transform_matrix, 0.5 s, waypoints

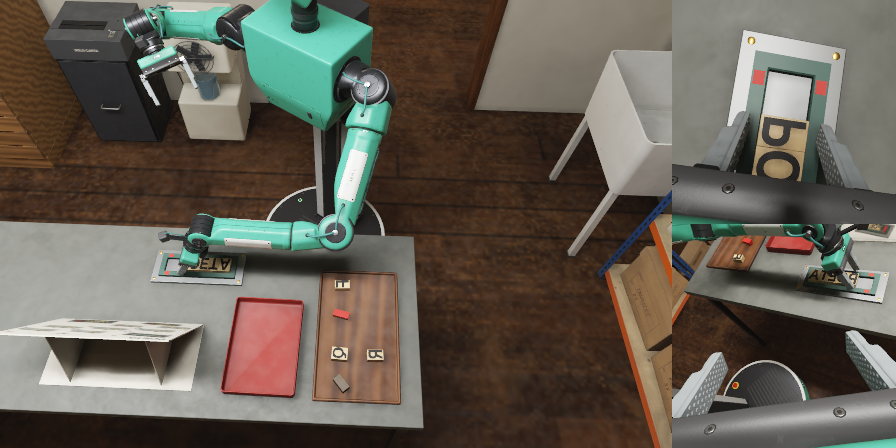R 360 -254 385, 26 72 -65, 88 -46 -15, 110. L 659 -35 42, 26 -40 -88, -84 -55 0, 62. Base. Camera 1016 796 1405, -45 -33 -83, -59 81 0
right matrix: 0.404 0.877 0.261 0.360 0.528 -0.457 0.716 -0.254 0.747 -0.152 -0.648 0.385; gripper: 0.110
left matrix: 0.482 -0.838 0.256 0.659 -0.738 -0.546 -0.397 -0.035 0.472 0.003 -0.881 0.042; gripper: 0.062
base: 0.000 0.000 0.000

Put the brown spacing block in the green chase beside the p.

right matrix: 0.404 0.877 0.262 0.360 0.529 -0.457 0.715 -0.253 0.747 -0.150 -0.648 0.385
left matrix: 0.562 -0.761 0.323 0.662 -0.702 -0.646 -0.301 0.064 0.437 -0.058 -0.897 0.084
